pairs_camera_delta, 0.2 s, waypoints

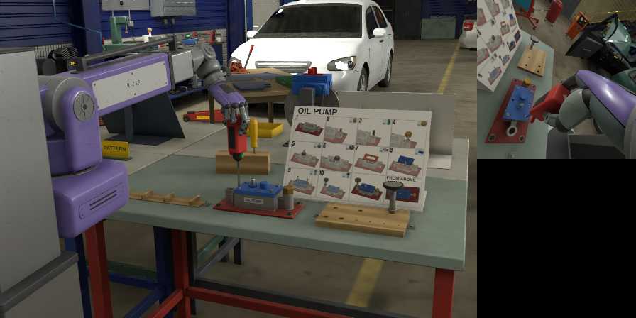R -7 -84 1506, 4 96 29, 73 17 -66, 35, tips 19 20 122, 24 71 123, 7 70 123, -8 29 64, -17 31 56. Base. Camera 563, -3 -96 -27

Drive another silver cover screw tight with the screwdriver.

position x=+0 y=+4 z=+1 rotation rx=-0.1 ry=+0.3 rz=+0.2 grip=-15 thumb thumb_x=+5 thumb_y=+39 thumb_z=-17 index index_x=-3 index_y=-22 index_z=-6 middle middle_x=-2 middle_y=-21 middle_z=-9 ring ring_x=+0 ring_y=-1 ring_z=+0 little little_x=+0 little_y=+0 little_z=+1 | base forward=+0 left=+0 turn_left=+0.0
